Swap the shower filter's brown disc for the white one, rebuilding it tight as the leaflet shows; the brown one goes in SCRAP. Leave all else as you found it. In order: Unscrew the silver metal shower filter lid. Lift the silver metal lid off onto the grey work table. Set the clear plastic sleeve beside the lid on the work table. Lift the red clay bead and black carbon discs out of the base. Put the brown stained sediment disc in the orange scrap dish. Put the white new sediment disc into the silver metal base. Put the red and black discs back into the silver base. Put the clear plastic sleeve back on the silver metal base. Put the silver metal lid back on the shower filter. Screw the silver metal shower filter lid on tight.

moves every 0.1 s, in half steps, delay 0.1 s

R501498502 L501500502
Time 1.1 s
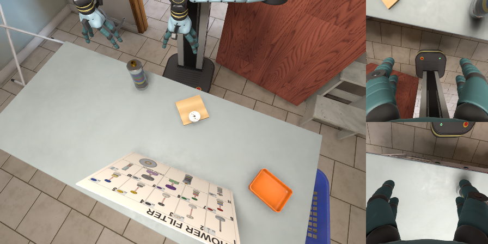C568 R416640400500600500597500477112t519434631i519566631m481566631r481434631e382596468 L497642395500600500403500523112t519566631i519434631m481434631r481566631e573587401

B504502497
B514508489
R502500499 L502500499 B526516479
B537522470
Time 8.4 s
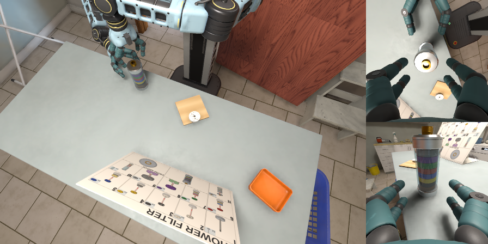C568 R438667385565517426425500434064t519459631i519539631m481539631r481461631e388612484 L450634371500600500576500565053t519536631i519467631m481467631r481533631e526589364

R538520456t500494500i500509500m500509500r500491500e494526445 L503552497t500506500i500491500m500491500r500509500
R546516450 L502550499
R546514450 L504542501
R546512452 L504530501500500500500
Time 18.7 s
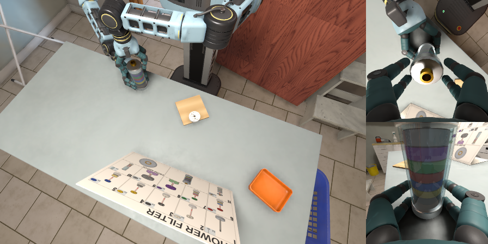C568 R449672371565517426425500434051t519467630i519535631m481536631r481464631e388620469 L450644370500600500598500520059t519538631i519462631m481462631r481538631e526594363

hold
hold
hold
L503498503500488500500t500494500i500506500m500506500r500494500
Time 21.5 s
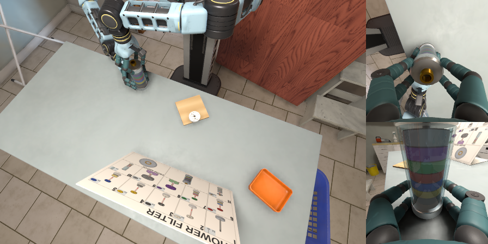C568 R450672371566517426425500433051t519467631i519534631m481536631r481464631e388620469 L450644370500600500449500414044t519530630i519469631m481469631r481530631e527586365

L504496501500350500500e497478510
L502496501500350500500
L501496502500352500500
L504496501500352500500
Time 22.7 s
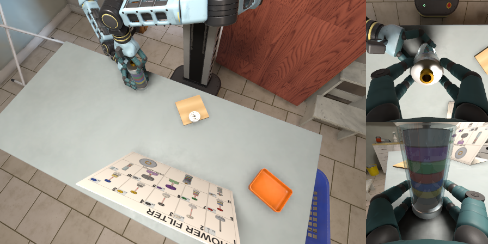C568 R449672371566517426425500433051t519467631i519534631m481536631r481464631e388620469 L450644370500600500591500459044t519530630i519469631m481469631r481530631e526580367

L502496501500510500500t500496499i500507499m500507499r500493499
L501498502500522500500t500501500i500499500m500499500r500501500
L503498503500540500500t500503500i500497500m500497500r500503500
L504498501500572500500t500505500i500495500m500495500r500505500
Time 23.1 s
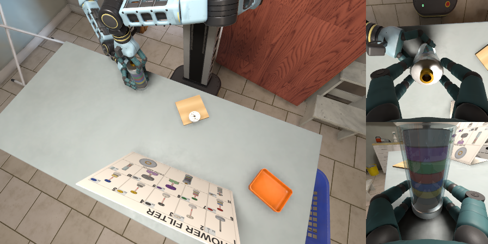C568 R449672371565517426425500434051t519467631i519534631m481536631r481464631e388620469 L450644370500600500588500453048t519531631i519467631m481467631r481532631e526580367

L504498501500606500500t500506500i500494500m500494500r500506500
L502498501500630500500i500495500
L502500501500642500500t499503500i500498500m500498500r500503500
L501500502500646500500r500501500
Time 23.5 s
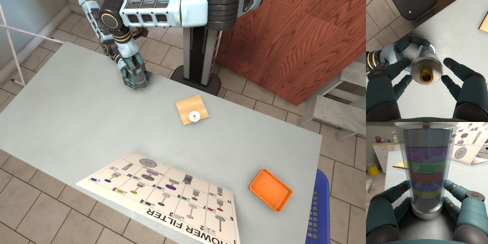C568 R449672371565517426425500434051t519467631i519534631m481536631r481464631e388620469 L450643370500600500542500409059t519537631i519462631m481462631r481538631e527583366

L504500501500646500500
L503498503500646500500
L504500501500646500500
L502498501500648500500
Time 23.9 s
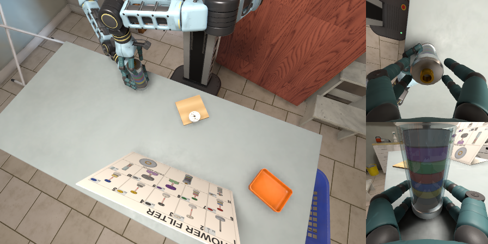C568 R449672371565517426425500434051t519467631i519534631m481536631r481464631e388620469 L450644371500600500474500404060t518538631i519462631m481462631r481538631e527585365

L502500501500648500500
L502498501500648500500
L504500501500648500500
L504498501500648500500
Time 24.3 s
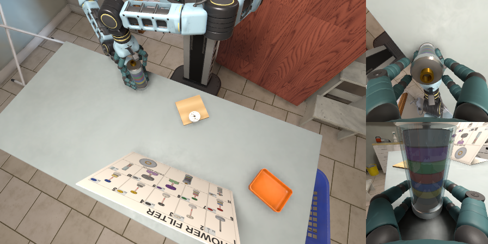C568 R449672371566517426425500434051t519467631i519534631m481536631r481464631e388620469 L450644370500600500412500452060t518538631i519462631m481462631r481538631e526588364

L504500501500648500500
L502498501500648500500
L502498501500648500500
L501498502499646502500
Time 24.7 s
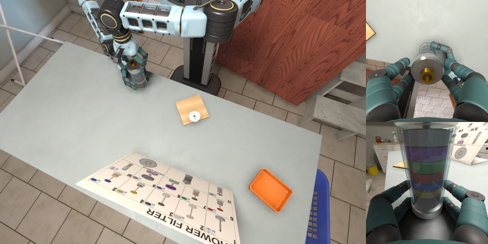C568 R449672371566517426425500434051t519467631i519534631m481536631r481464631e388620469 L450644370501600500405501530060t518538631i519462631m481462631r481538631e526590364

L503500503500646500500
L504500501500648500500
L504500501500648500500
L502500501502648501500
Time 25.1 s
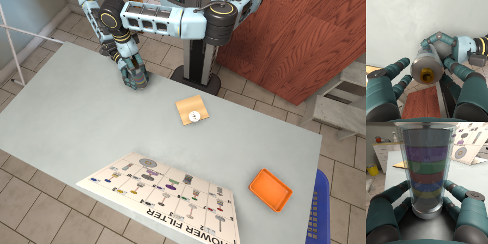C568 R449672371566517426425500434051t519467631i519534631m481536631r481464631e388620469 L450644370500600499455501589060t518538631i519462631m481462631r481538631e526591364

L502500501502648501500
L502498501500646500500
L502498501500646500500
L504498501500648500500
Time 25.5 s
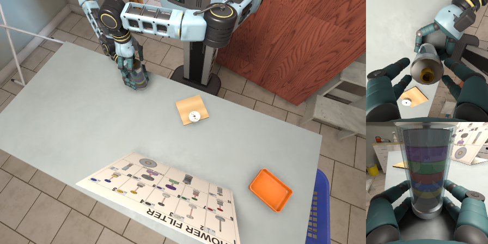C568 R449672371566517426425500434051t519467631i519534631m481536631r481464631e388620469 L450644370500600500533500595060t518538631i519462631m481462631r481538631e526593363

L504500501500648500500
L504500501500648500500
L502498501500640500500
L502498501500602500500
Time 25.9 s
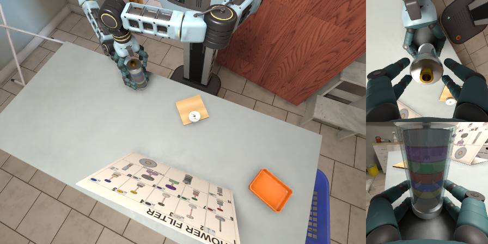C568 R449672371566517426425500434051t519467631i519534631m481536631r481464631e388620469 L450644370500600500591500542060t518538631i519462631m481462631r481538631e526594363

L502498501500560500500
hold
hold
hold
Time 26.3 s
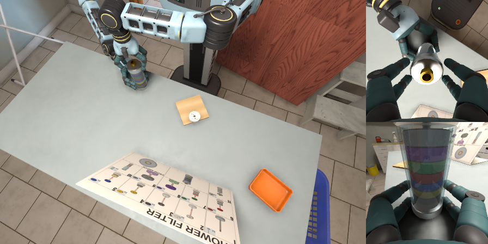C568 R449672371566517426425500434051t519467631i519534631m481536631r481464631e388620469 L450644370500600500600500508060t518538631i519462631m481462631r481538631e526595363

hold
L503498503500488500500t500494501i500506500m500506500r500494500
L503498503500472500500t500488501i500512500m500512500r500488500
L503498503500434500500t500488500i500512500m500512500r500488500
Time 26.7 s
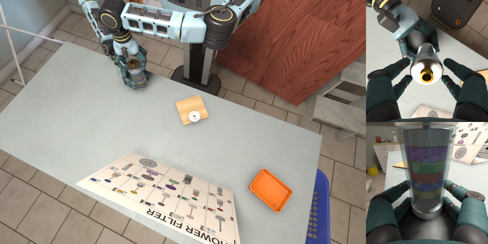C568 R449672371566517426425500434051t519467631i519534631m481536631r481464631e388620469 L450644370500600500599500511055t518535631i519464631m481464631r481536631e526595363

L502500501500398500500t500495500i500508500m500504500r500488500
L502500501500372500500t500494498i500510498m500511498r500491498
L502500501500358500500t500487497i500520495m500521495r500482495
L502500501499354502500t500482495i500529491m500530491r500474491e498488501
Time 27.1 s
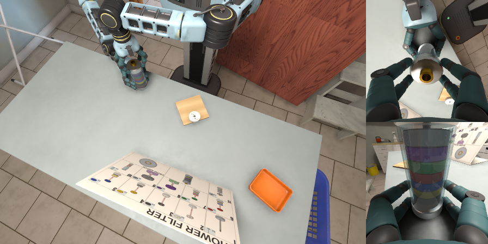C568 R449672371566517426425500434051t519467631i519534631m481536631r481464631e388620469 L450643371501600500580500559048t518531631i519467632m481467631r481531632e526594363

L504498501499352502500m500528491
L504498501499350502500i500527492m500527492
L504498501500350500500r500474492
L504498501500350500500
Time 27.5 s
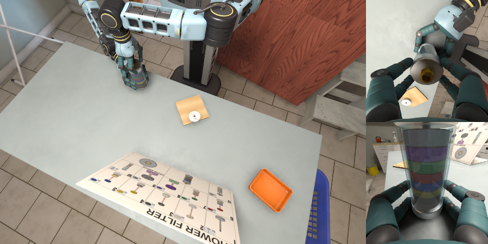C568 R449672371566517426425500433051t519466631i519534631m481536631r481464631e388620469 L450644371500600500513500599046t519530631i519468631m481468631r481531631e526592363

L504498501500350500500
L504498501500350500500
L504498501500350500500
L504498501498350499500
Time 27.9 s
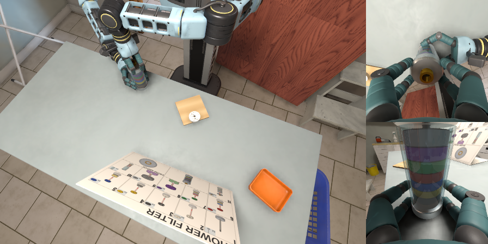C568 R450672371566517426425500433051t519466631i519534631m481536631r481464631e388620469 L450644371500600500437500577046t519530631i519468631m481468631r481531631e526591364

L504498501498350499500
L504498501498350499500
L504498501500350500500
L504498501500350500500
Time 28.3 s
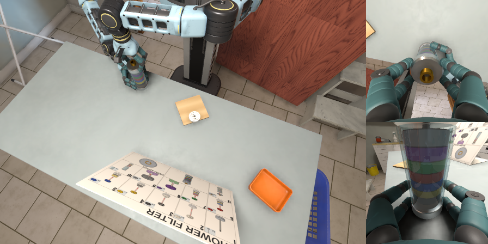C568 R450672371566517426425500433051t519466631i519534631m481536631r481464631e388620469 L450643371500600500400500507046t519530631i519468631m481468631r481531631e526589364

L504498501500352500500
L504498501500352500500e498482506
L504498501498350499500
L504498501498350499500
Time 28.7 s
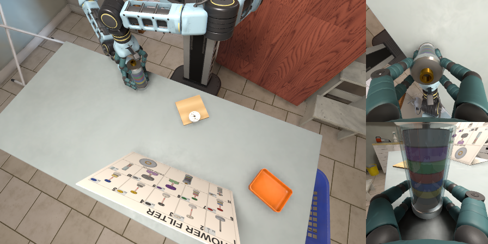C568 R450672371566517426425500433051t519466631i519534631m481536631r481464631e388620469 L450643370500600500426500433046t519530631i519468631m481468631r481531631e527588364

L502498501500350500500
L502496501500350500500
L504496501500350500500
L503494503500350500500
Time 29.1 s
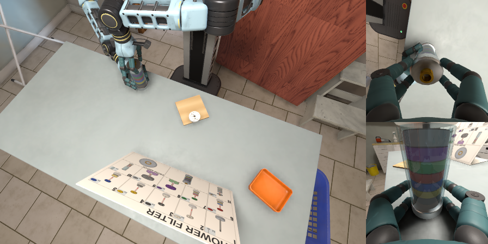C568 R450672371566517426425500433051t519466631i519534631m481536631r481464631e388620469 L450643370500600500498500400046t519530631i519468631m481468631r481531631e527585365

L503494503500350500500
L504492501500350500500
L502492501500358500500
L502492501500396500500
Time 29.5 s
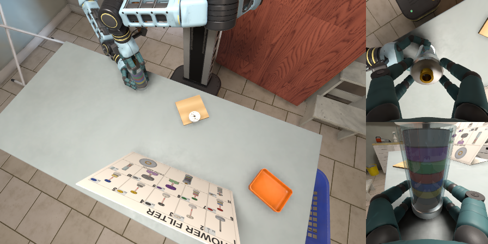C568 R449672371566517426425500433051t519466631i519534631m481536631r481464631e388620469 L450643370500600500571500430045t519530631i519468631m481468631r481531631e526582366

hold
L504492501500474500500
hold
hold
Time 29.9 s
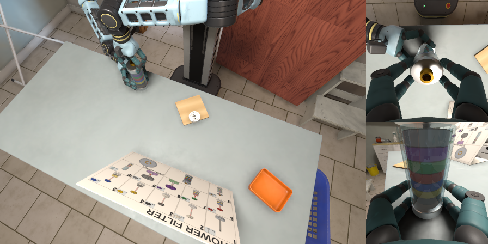C568 R449672371566517426425500433051t519466631i519534631m481536631r481464631e388620469 L450643370501600500591500459046t519530631i519468631m481468631r481531631e526580367

hold
L503496503499504502500t500488497i500521495m500521495r500480495
L503500503499508502500t500496499i500507499m500507499r500493499
L503500503500522500500t500501500i500499500m500499500r500501500
L504498501500540500500t500503500i500497500m500497500r500503500
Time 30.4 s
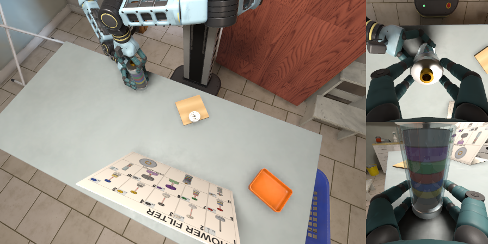C568 R449672371566517426425500434051t519466631i519534631m481536631r481464631e388620469 L450643370500600500591500458046t519531631i519468631m481468631r481531631e527580367

L504500501500574500500t500505500i500495500m500495500r500505500
L504500501500606500500t500506500i500495500m500494500r500506500
L504500501500630500500m500496500
L502498501500640500500i500498500m500499500r500502500
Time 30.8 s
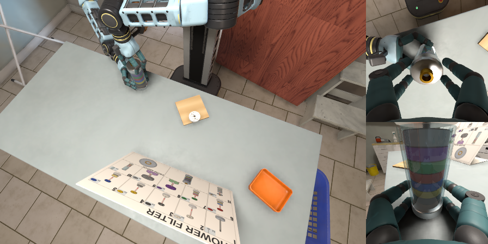C568 R449672371565517426425500434051t519466631i519534631m481536631r481464631e388620469 L450643370500600500572500431056t519535631i519464631m481464631r481536631e527582366

L502500501500644500500
L501500502500646500500
L504500501500648500500
L503498503500648500500
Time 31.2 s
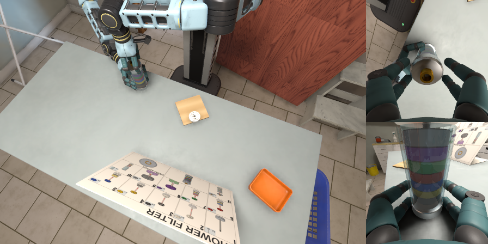C568 R449672371565517426425500434051t519466631i519534631m481536631r481464631e388620469 L450643370500600500504500400060t519538631i519462631m481462631r481538631e527585365

L504498501500648500500
L502500501500648500500
L502500501500646500500
L504500501500646500500
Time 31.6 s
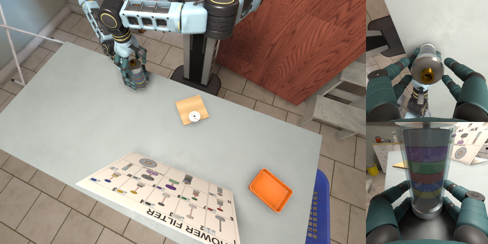C568 R449672371565517426425500434051t519466631i519534631m481536631r481464631e388620469 L450643370501600500431501428060t519538631i519462631m481462631r481538631e526587364

L503498503499648502500
L504498501499648502500
L504498501500648500500
L502498501500648500500
